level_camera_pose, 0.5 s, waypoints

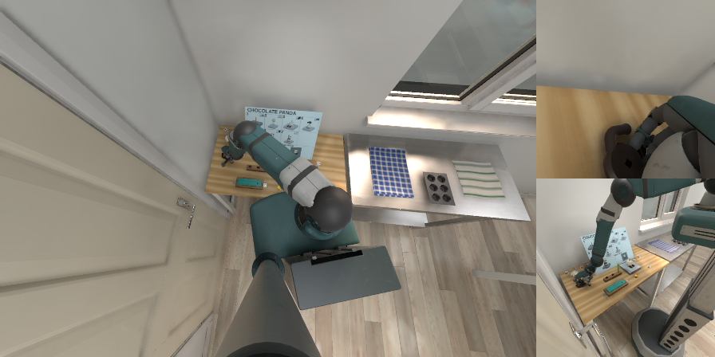R -258 1029 545, -8 100 -3, -56 -2 83, 25, tips 16 19 106, 17 74 107, 6 44 68. Base. Camera 1027, 0 93 36, 100 0 0
R435757386492600497444498583025t500500500i500500500m500500500 B500500500

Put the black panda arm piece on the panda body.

R435757386465593493475498597021t500502499i500497499m500500498
